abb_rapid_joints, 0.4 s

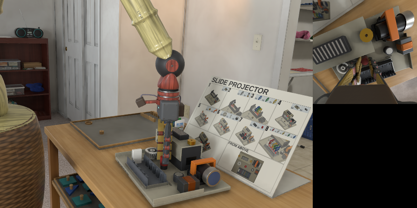R joints 36 18 38 92 -1 32 -1, 467 -314 59, 0 -1 -100, -56 -83 1, 23. Torso joints 273. Base. Camera -126 -936 435, 64 73 -24, 76 -65 5
MoveAbsJ [35.6,17.7,38.3,92.0,-0.8,31.8,-1.0], vmax, fine, tool0;
g_MoveTo 23.1;
Set_torso [272.9];
Set_base [0.0,0.0,0.0];

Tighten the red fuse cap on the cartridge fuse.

MoveAbsJ [35.6,17.7,38.3,91.9,-0.8,31.8,0.0], vmax, fine, tool0;
g_MoveTo 0.0;
Set_base [0.0,0.1,0.0];
